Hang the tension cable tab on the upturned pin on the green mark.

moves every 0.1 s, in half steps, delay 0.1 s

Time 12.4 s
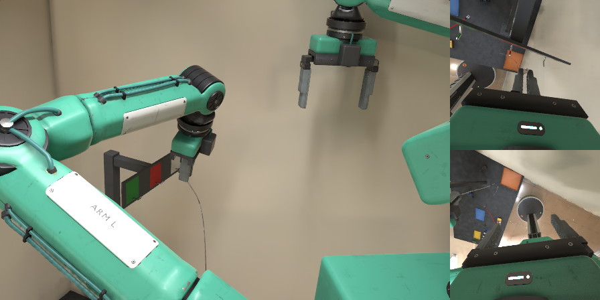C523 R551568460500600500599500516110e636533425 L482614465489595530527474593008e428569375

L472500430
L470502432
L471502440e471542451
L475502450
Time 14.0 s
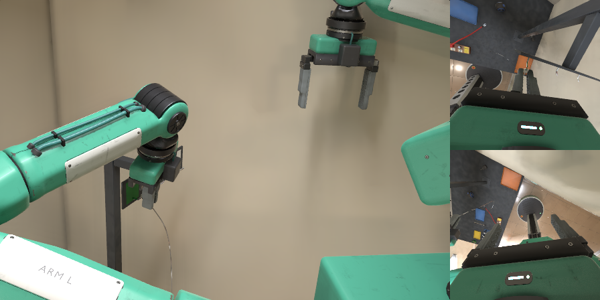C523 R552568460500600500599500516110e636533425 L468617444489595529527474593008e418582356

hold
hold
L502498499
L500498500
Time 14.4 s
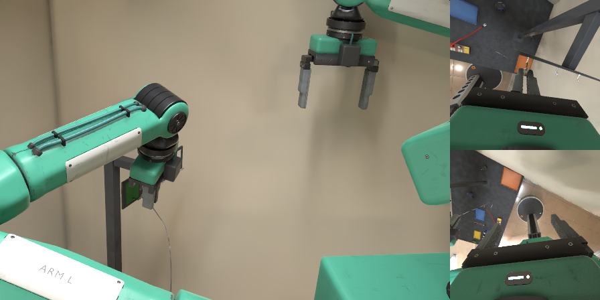C523 R552568460500600500599500515110e636533425 L468617444489595529527474593008e418582356

L498500501
L498504501501502502500
L496506501503502507500
L496506501506500511500
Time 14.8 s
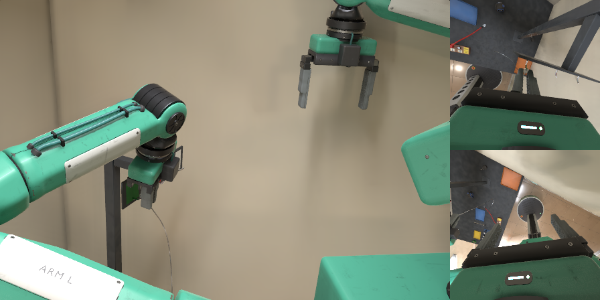C523 R552568460500600500599500515110e636533425 L467618445488595530528474593008e418583356

L496506501507500514500
L494506500510500520500
L494506500512498526500
L494504502514500531500
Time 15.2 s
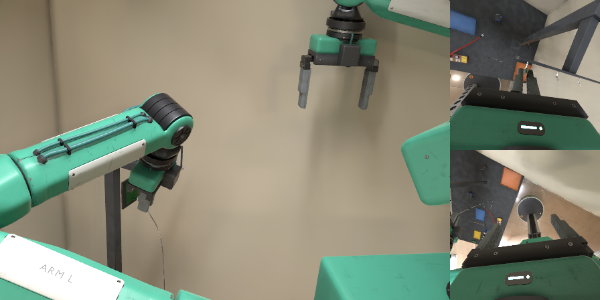C523 R552568460500600500599500515110e636533425 L465620446476590536531472591008e419582357

L494500502517500534500
L494498502517500534500e504494518
L494500502516500530500
L496500501512500526500
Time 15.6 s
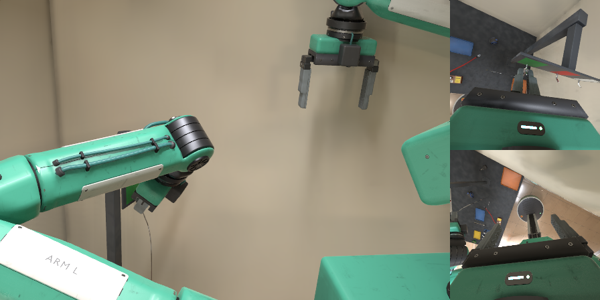C523 R552568460500600500599500515110e636533425 L463620447455577546538470587008e420580360

L498498501507500514500
hold
L503498497
hold
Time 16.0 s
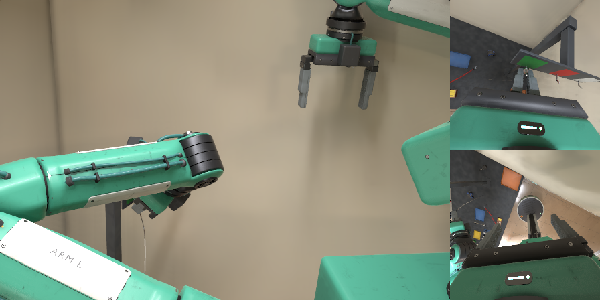C523 R552568460500600500599500515110e636533425 L463621448448570549541469586008e420579361

hold
hold
L504498499
hold
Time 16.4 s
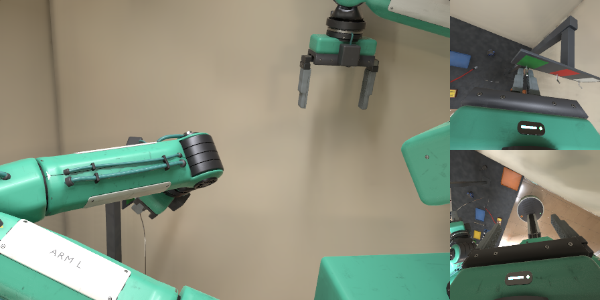C523 R552568460500600500599500515110e636533425 L463621448449570549541469586008e420579361

hold
hold
hold
hold
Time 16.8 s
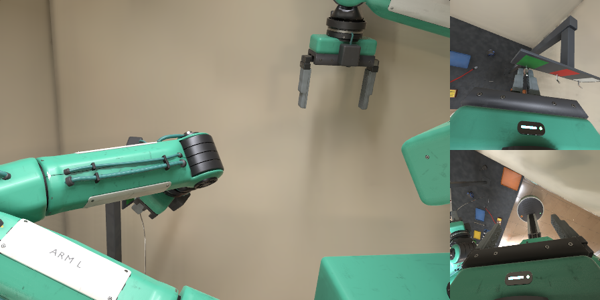C523 R552568460500600500599500515110e636533425 L463621448448570549541469586008e420579361

hold
hold
L504500499500500500540
L504500499500500500540
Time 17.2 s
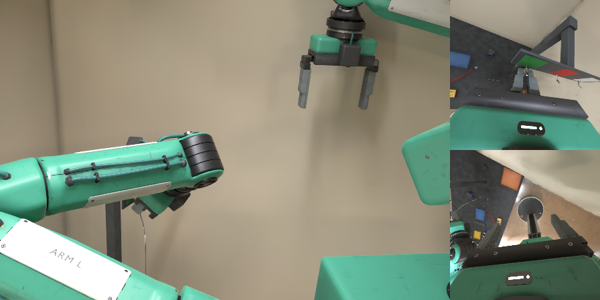C523 R552568460500600500599500515110e636533425 L463621448448570549541469586010e420579361

L502498499501500502534
hold
hold
hold
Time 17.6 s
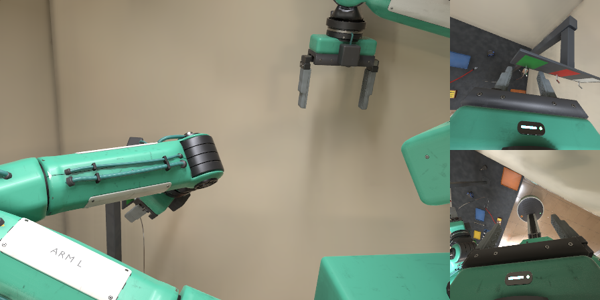C523 R552568460500600500599500515110e636533425 L463621448448570549541469586055e420579361

L505496496
L507496495
L514492493
L525488486
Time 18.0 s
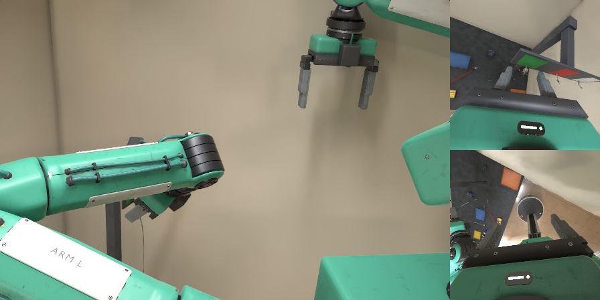C523 R552568460500600500599500515110e636533425 L463621447448570549541469586055e421578361

L538482482
L552476474
L563470470
L567468468
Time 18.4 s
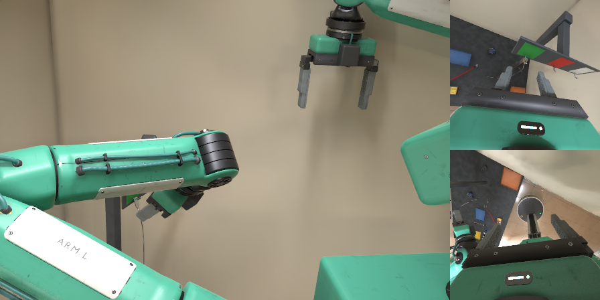C523 R551568460500600500599500515110e636533425 L472617443448570549541469586055e425570365

L560472471e527460526
L545480477
L527488486
hold
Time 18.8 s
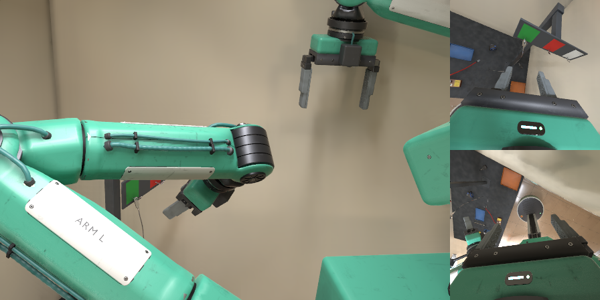C523 R552568460500600500599500515110e636533425 L483612438448569550541470586055e430563369

hold
hold
hold
hold
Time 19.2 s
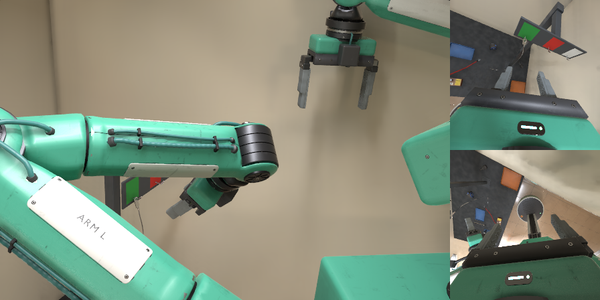C523 R551568460500600500599500515110e636533425 L483612438448570549541470586055e430562369

hold
hold
L503498497
hold
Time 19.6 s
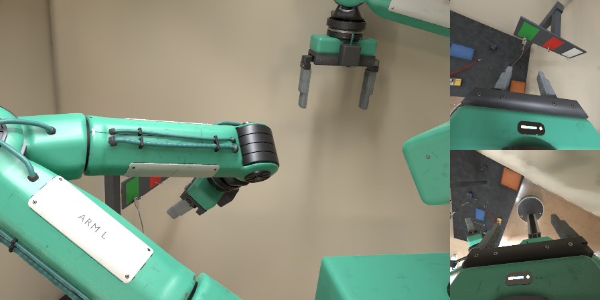C523 R552568460500600500599500515110e636533425 L484611438448570549541470586055e430562369

hold
hold
hold
hold
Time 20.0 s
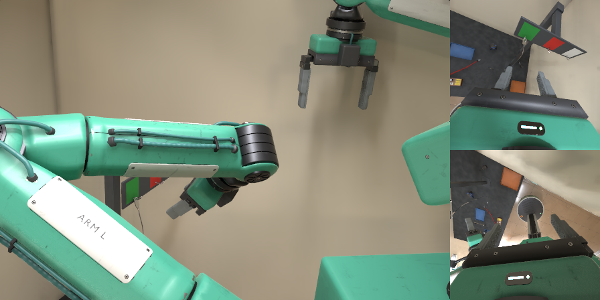C523 R552568460500600500599500515110e636533425 L483612437448570549541470586055e430562369

hold
hold
hold
hold
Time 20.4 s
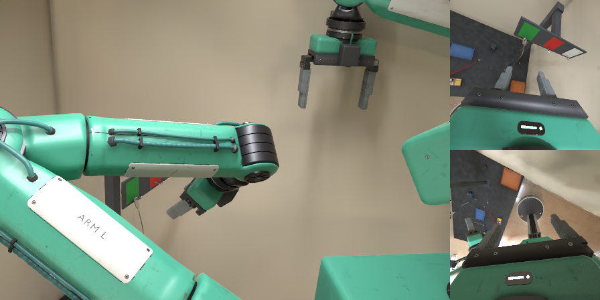C523 R552568460500600500599500515110e636533425 L483611437448570549541470586055e430562369

done
